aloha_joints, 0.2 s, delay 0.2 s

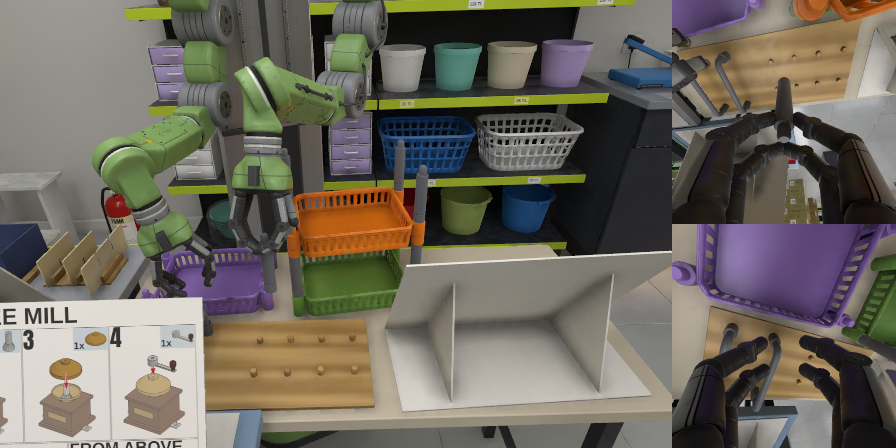R joints 35 -31 36 87 155 118 18, 329 -290 112, 10 25 -96, 0 97 25, 34, tips 18 -25 146, 18 25 146, -18 25 147, -18 -25 147. L joints -47 8 22 81 139 111 68, 453 -171 231, 30 -19 -94, 54 84 0, 15, tips 19 15 145, 18 -16 145, -18 -5 142, -18 5 142. Torso joints 827. Base. Camera 1055 -283 613, -80 33 -50, 39 92 -3
[-0.825, 0.140, 0.382, 1.414, 2.421, 1.931, 1.182, 0.12, 0.019, 0.015, 0.145, 0.018, -0.016, 0.145, -0.018, -0.005, 0.142, -0.018, 0.005, 0.142, 0.603, -0.542, 0.635, 1.520, 2.713, 2.057, 0.311, 0.27, 0.018, -0.025, 0.146, 0.018, 0.025, 0.146, -0.018, 0.025, 0.147, -0.018, -0.025, 0.147, 0.827, 0.000, 0.000, 0.000]

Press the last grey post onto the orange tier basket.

[-0.836, -0.063, 0.619, 1.617, 2.167, 2.326, 0.984, 0.00, 0.019, -0.013, 0.130, 0.018, 0.024, 0.121, -0.018, 0.023, 0.122, -0.018, -0.023, 0.122, 0.601, -0.541, 0.635, 1.520, 2.713, 2.056, 0.312, 0.27, 0.018, -0.025, 0.147, 0.018, 0.026, 0.146, -0.018, 0.026, 0.147, -0.018, -0.025, 0.147, 0.827, 0.000, 0.000, 0.000]
